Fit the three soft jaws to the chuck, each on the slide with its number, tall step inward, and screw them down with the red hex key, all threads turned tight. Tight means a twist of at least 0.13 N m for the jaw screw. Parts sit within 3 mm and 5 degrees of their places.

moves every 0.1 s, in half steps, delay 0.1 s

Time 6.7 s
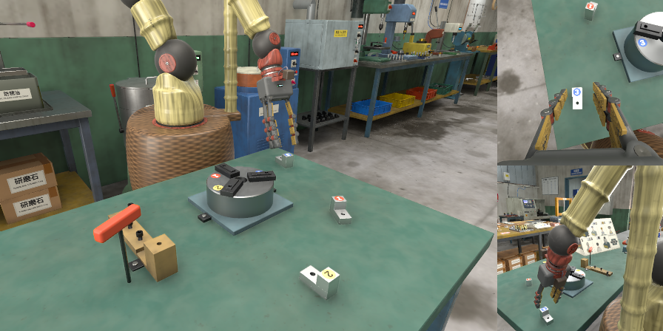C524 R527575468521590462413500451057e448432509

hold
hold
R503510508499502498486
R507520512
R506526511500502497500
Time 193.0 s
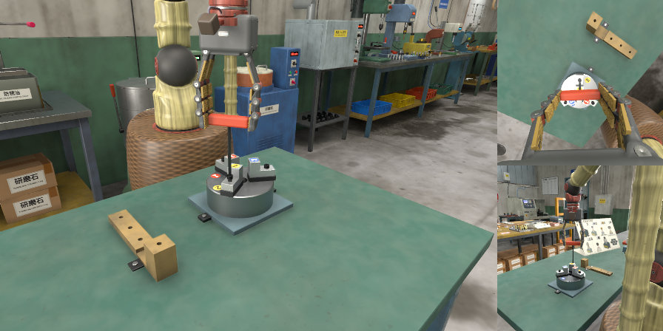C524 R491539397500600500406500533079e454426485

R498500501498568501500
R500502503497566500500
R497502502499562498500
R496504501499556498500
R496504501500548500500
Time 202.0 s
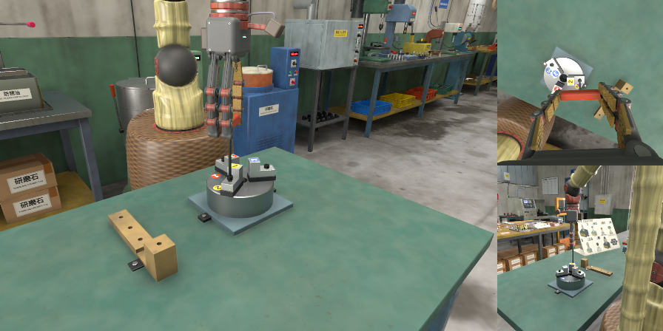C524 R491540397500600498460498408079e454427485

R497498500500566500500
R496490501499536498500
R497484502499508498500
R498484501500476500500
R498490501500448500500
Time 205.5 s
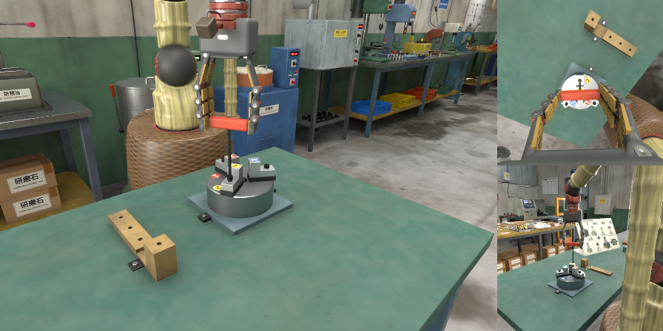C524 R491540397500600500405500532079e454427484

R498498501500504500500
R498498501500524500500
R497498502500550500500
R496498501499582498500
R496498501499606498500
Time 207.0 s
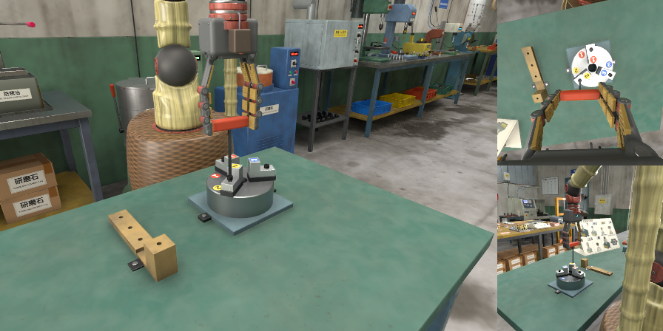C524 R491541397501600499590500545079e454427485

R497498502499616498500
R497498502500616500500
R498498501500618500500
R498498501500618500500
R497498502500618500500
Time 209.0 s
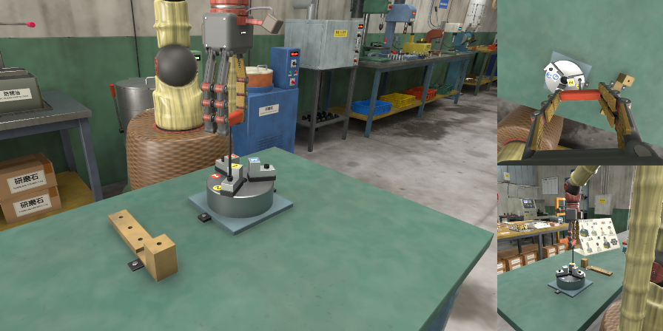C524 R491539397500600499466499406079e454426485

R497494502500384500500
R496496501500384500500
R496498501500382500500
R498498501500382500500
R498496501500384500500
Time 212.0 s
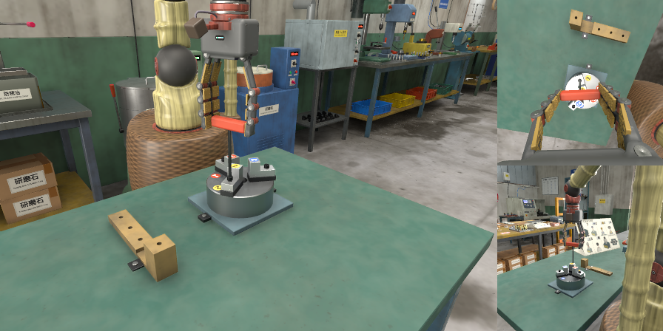C524 R491541397500600500423500564079e454427484

R497498502499616498500
R498498501500616500500
R498498501500618500500
R498498501500618500500
R496498501500616500500
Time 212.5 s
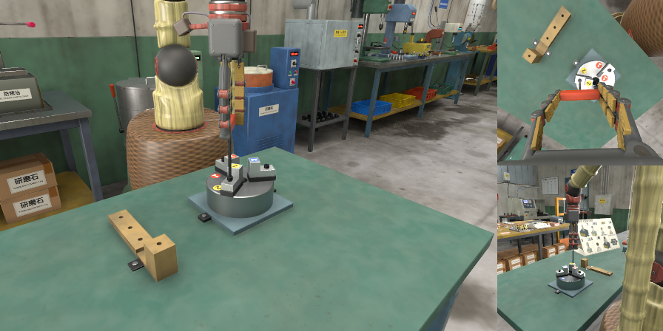C524 R491541397501600500522500597079e454427484

R496498501499616498500
R497498502499618498500
R497498502500618500500
R498498501500616500500
R498498501500616500500
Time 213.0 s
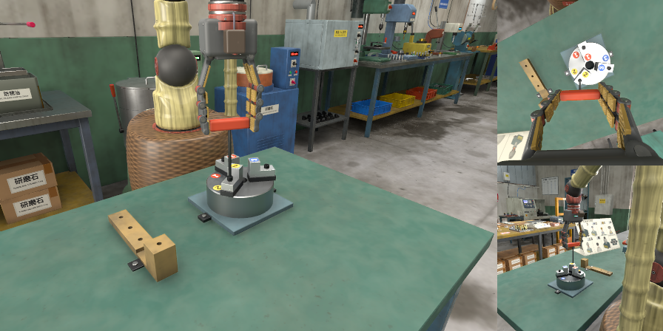C524 R491541397501600499597499523079e453427485

R497498502500618500500
R497498502499618498500
R497498502499616498500
R498498501500616500500
R498498501500618500500
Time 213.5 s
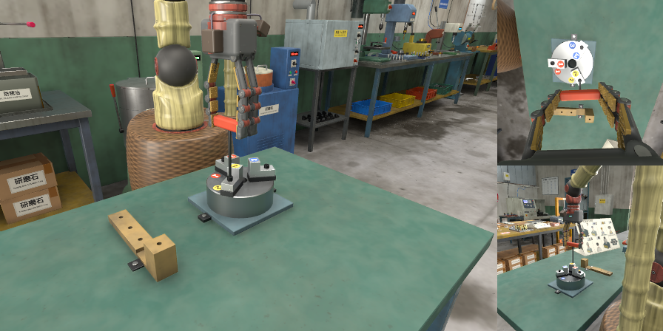C524 R491541397501600498564498423079e453427485

R498498501500618500500
R497498502499618498500
R496498501499616498500
R497498500499612498500
R498498501500592500500
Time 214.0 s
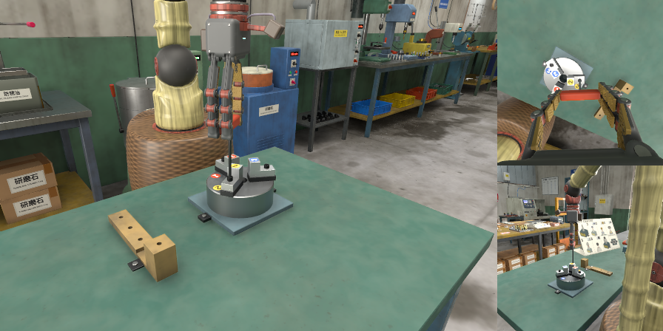C524 R491541397500600498460498408079e454427485

R498498501500566500500
R498490501500536500500
R497482500500508500500
R497484500500476500500
R497492502499448498500
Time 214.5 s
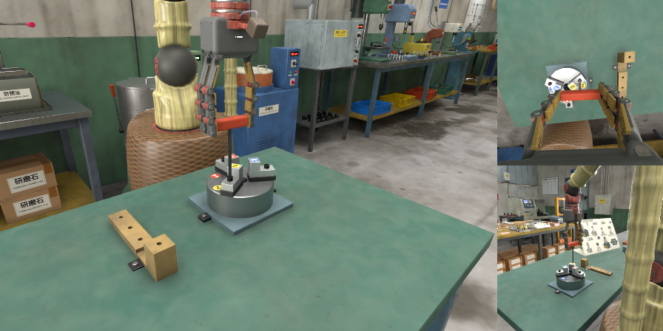C524 R491540397499600499420499440079e454427485

R497496502500418500500
R497496502500396500500
R498496501500386500500
R497496502500384500500
R497496502500384500500
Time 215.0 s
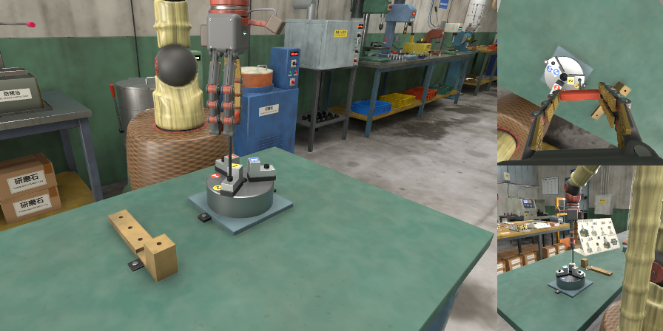C524 R491539397500600498487498401079e453426486

R497498502500384500500
R498498501500384500500
R498496501500384500500
R496496501500382500500
R496496501500382500500
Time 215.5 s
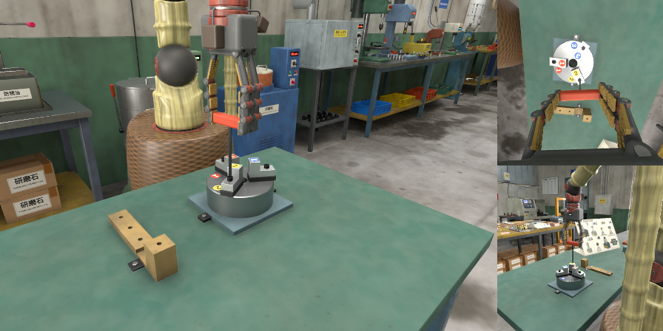C524 R491539397501600498583498444079e453426486

R497496502500384500500
R498496501500384500500
R498496501500382500500
R497498502500382500500
R496498501498382501500
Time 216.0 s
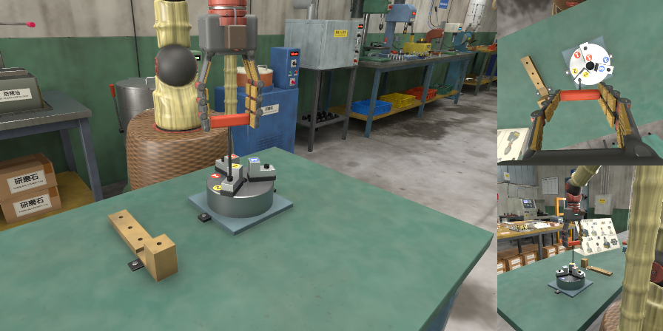C524 R491539397502600499587499549079e453426485

R496496501498384501500
R498496501500384500500
R498496501500382500500
R498496501500382500500
R498496501500384500500
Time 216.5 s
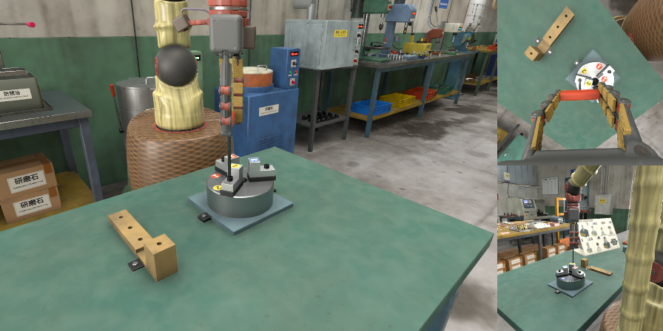C524 R491539397501600500495500600079e454427485

R497496502500384500500
R497498502500386500500
R497498502500408500500
R498498501500434500500
R498502501499464498500
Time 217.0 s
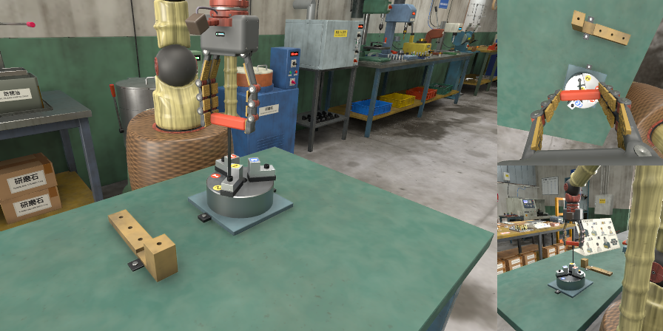C524 R491539397500600500412500547079e454427485

R497508502
R496506501500498500500
hold
hold
hold
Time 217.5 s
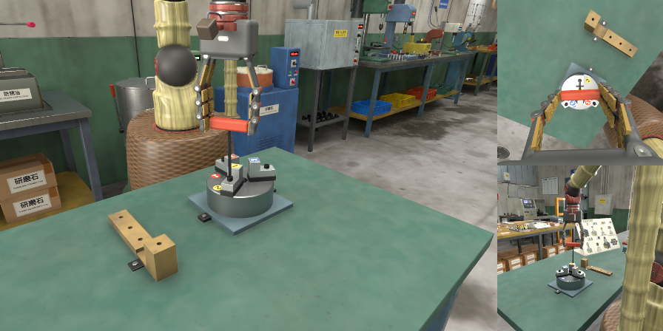C524 R491541397500600500405500531079e454427484

R497498502500526500500
R497498502500554500500
R498498501500582500500
R498498501500604500500
R498498501500614500500
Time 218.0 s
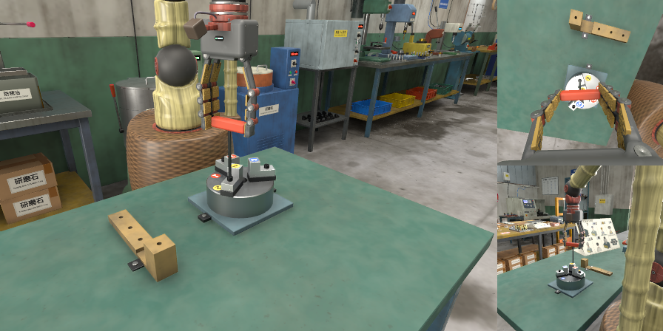C524 R491541397500600500423500564079e454427484

R497498502499618498500
R496498501499618498500
R496498501499616498500
R497498500500616500500
R498498501500618500500
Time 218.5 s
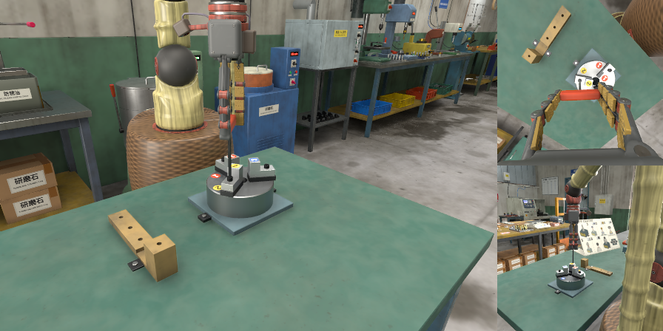C524 R491541397501600499522500598079e454427484

R498498501500618500500
R497498502499616498500
R497498502499616498500
R497498502499618498500
R498498501500618500500
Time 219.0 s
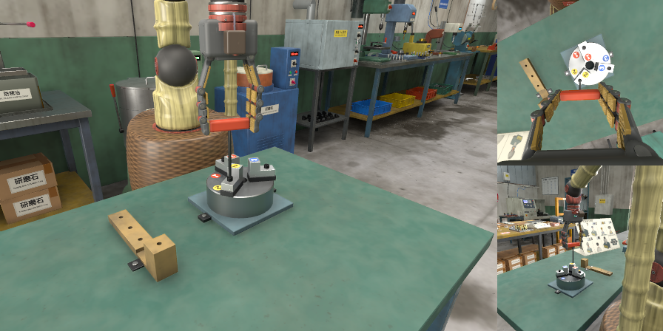C524 R491541397501600499597499524079e454427485

R498498501500616500500
R497498502499616498500
R497498502499618498500
R497498502499618498500
R498498501500618500500
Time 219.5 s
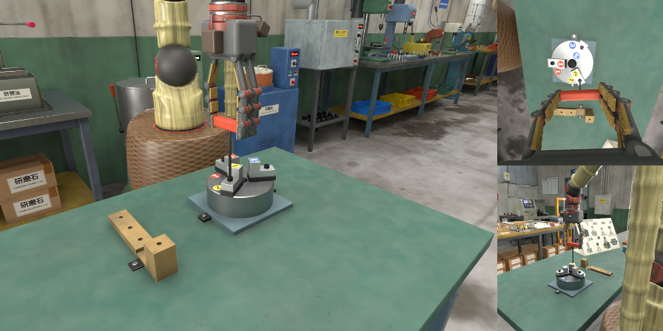C524 R491541397501600498564498423079e454427485

R498498501500618500500
R497498500500616500500
R496498501499616498500
R497498502499614498500
R498498501500592500500
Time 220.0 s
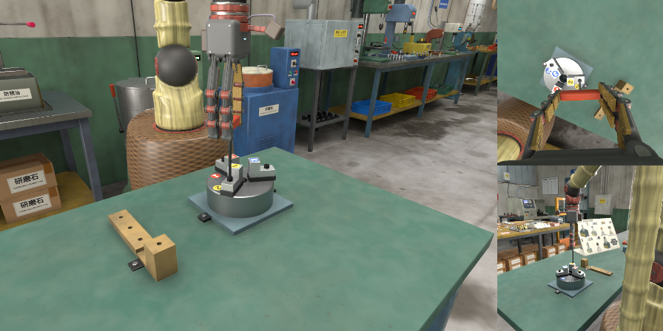C524 R491541397500600499460499408079e454427485

R498498501500566500500
R498490501500536500500
R498482501500508500500
R497484500500476500500
R496492501499448498500
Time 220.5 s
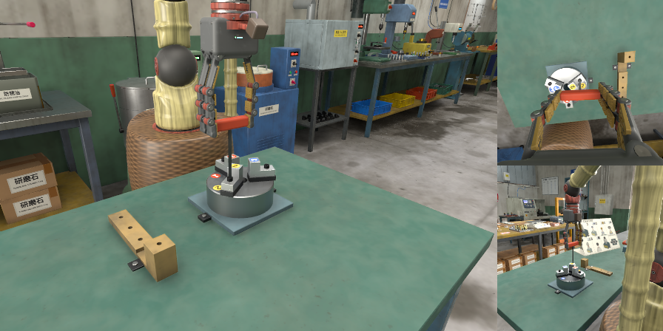C524 R491540397499600499420499440079e454427485

R497496502500418500500
R497496502500396500500
R498496501500386500500
R498496501500384500500
R497496502500384500500
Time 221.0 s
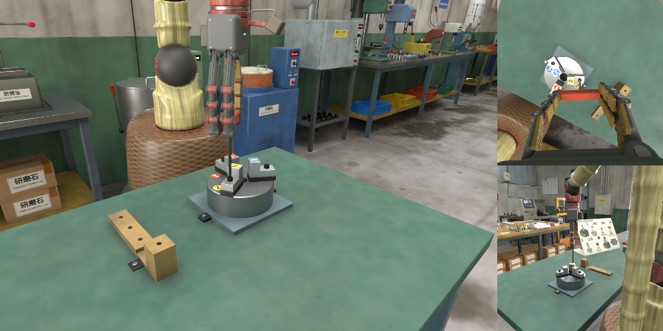C524 R491539397500600498487498401079e453426486

R497498502500384500500
R497498502500382500500
R498496501500382500500
R497496500500384500500
R496496501500384500500
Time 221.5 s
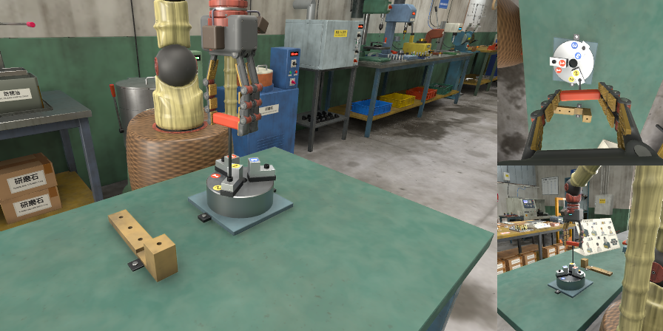C524 R491539397501600498583498444079e453426486

R497496502500382500500
R497496502500382500500
R498496501500384500500
R497498500500384500500
R497498500498382501500
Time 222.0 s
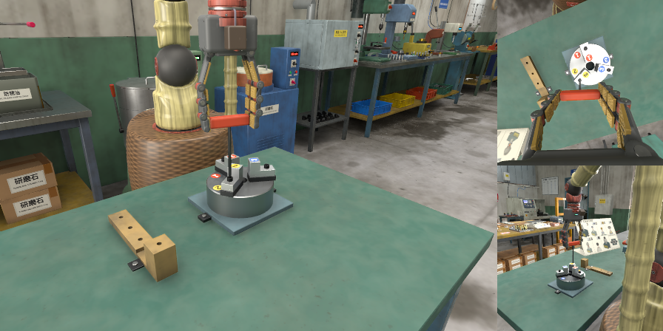C524 R491539397502600499587499549079e453426485

R497496502498382501500
R498496504500382500500
R497496502500384500500
R497496500500384500500
R497496500500382500500
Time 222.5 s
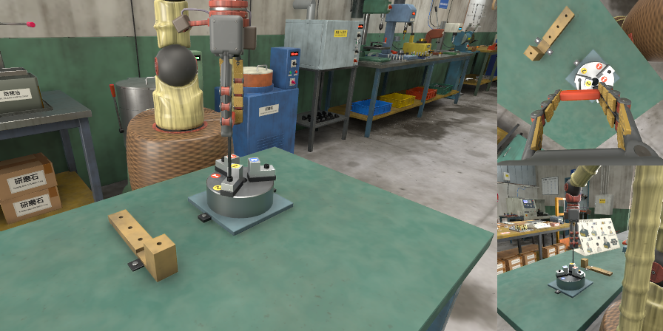C524 R491540397501600500495500600079e454427485

R498496501500382500500
R497498502500388500500
R497498502500408500500
R497498502500434500500
R498502501500464500500
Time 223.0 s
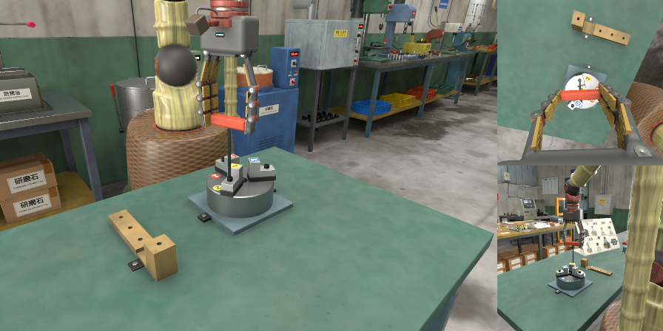C524 R491540397500600500412500547079e454427485

R498508501
R497508502
R497502502499500498500
hold
hold
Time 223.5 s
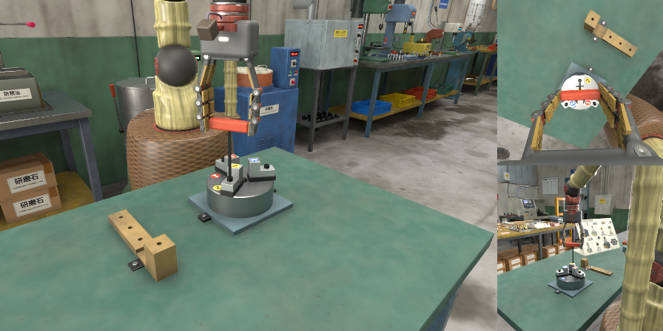C524 R491541397500600499405500532079e454427484

R497498500500524500500
R497498500500554500500
R497498500500584500500
R497498502500606500500
R497498502499614498500
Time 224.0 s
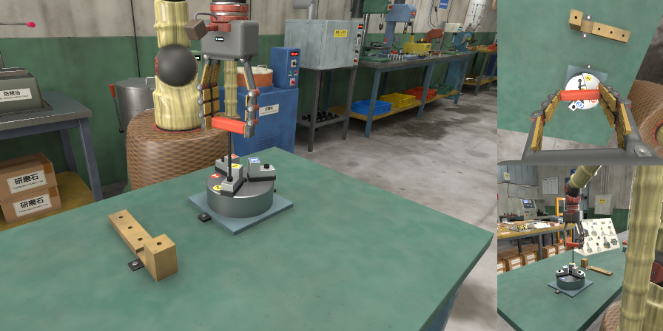C524 R491541397500600500423500564079e454427484

R497498502499616498500
R497498500500618500500
R497498500502618499500
R497498500500618500500
R497498502499616498500
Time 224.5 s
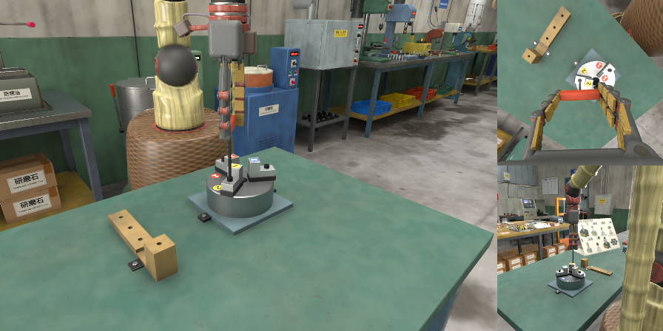C524 R491541397501600500523500597079e454427484

R497498502499616498500
R497498502500618500500
R498498501500618500500
R498498501500616500500
R497498502499616498500
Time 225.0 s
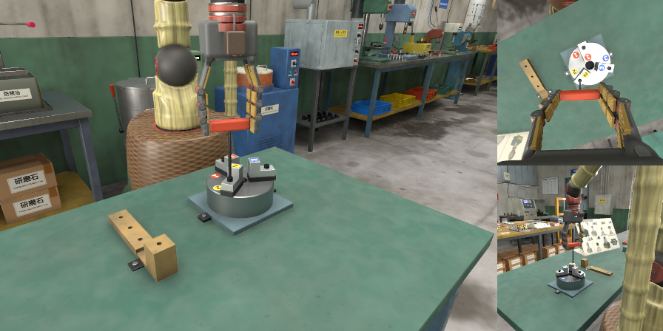C524 R491541397501600499597499523079e454427485

R497498502499618498500
R497498502499618498500
R498498501500618500500
R498498501500618500500
R498498501500616500500
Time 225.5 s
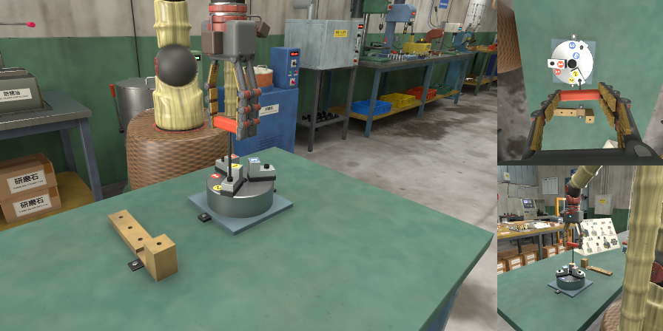C524 R491541397501600498564498423079e454427485

R497498502499616498500
R497498502499614498500
R497498500499594498500
R497498500500566500500
R498498501500534500500
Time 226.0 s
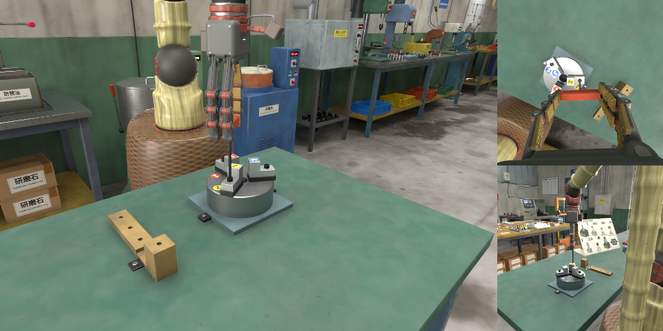C524 R491541397500600498466498406079e454427485

R498498501500512500500
hold
hold
R497490502500492500500
R497482502499482498500
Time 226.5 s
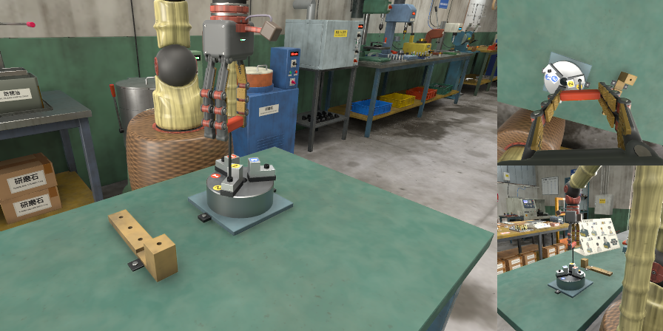C524 R491541397500600499452499412079e454427484

R497484502499468498500
R497492502500454500500
R497496500500434500500
R499498498500416500500
R498498501500410500500
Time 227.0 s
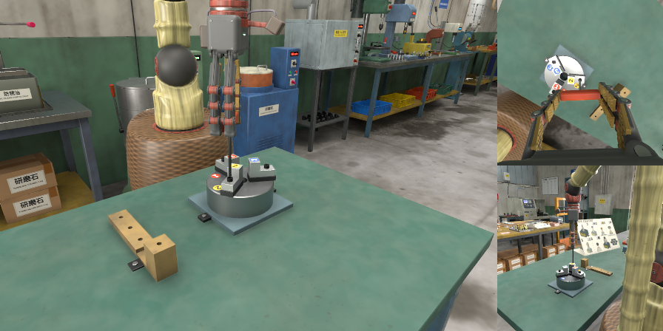C524 R491540397500600498488498401079e453426486

R497496502500412500500
R497496502500426500500
R497498502500446500500
R497504502500472500500
R498510501
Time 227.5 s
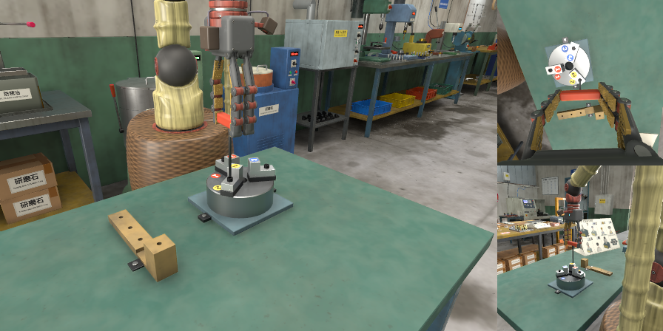C524 R491540397501600498557498418079e453426485

hold
R497500502
hold
hold
R497498502500522500500
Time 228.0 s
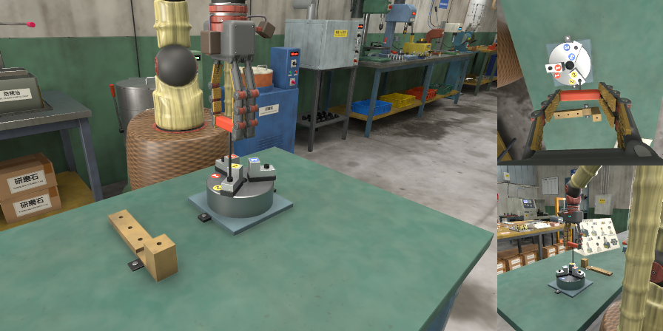C524 R491541397501600498560498420079e454427485

R498498501500548500500
R498498501500574500500
R498498501500594500500
R497498502500604500500
R498498501500604500500
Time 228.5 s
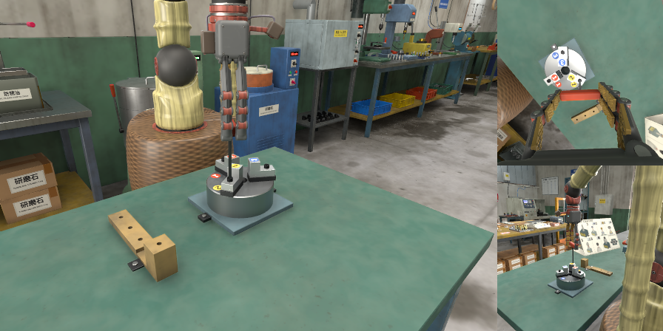C524 R491542397500600498513498401079e454427485

R498498501500588500500
R498498501500564500500
R498498501500538500500
hold
hold
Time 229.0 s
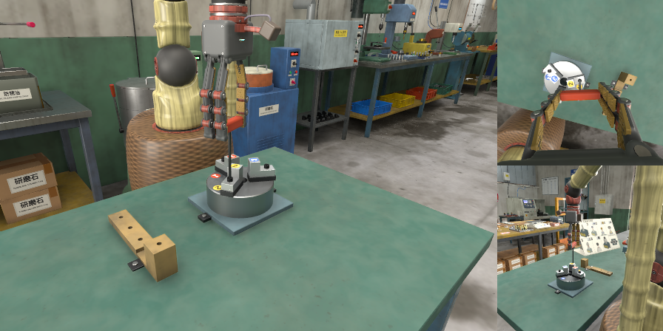C524 R491542397500600498451499413079e454427485

R498496501500496500500
R498494501500484500500
R498486501500488500500
R497474500500488500500
R489460488499464498500
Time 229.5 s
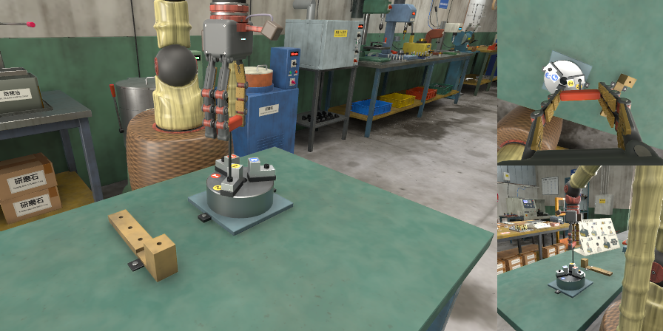C524 R491541397500600499457499410079e454427485

R479456476500434500500
R472472463501418502500
R469496456501410502500
R468508454500408500500
R468506459500406500500
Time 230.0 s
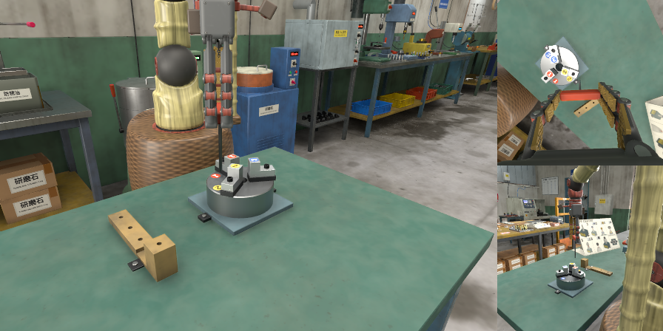C524 R486534390500600499516499401079e453427482

R469504463500406500500
R472506463498406501500
R472508463498406501500
R471508462500404500500
R471506462499404498500
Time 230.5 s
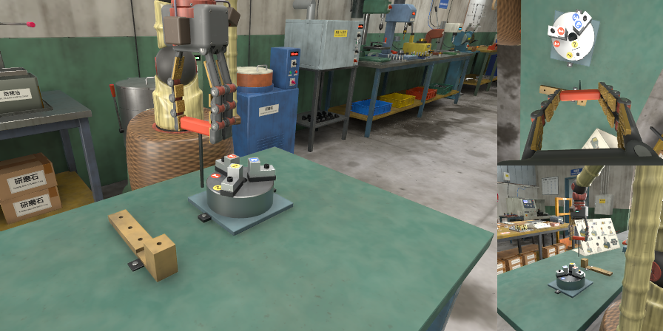C524 R479537378500600499587499450079e453430473

R471506462499404498500
R471506462498404501500
R470508460498404501500
R470510457498406501500
R469510456500408500500
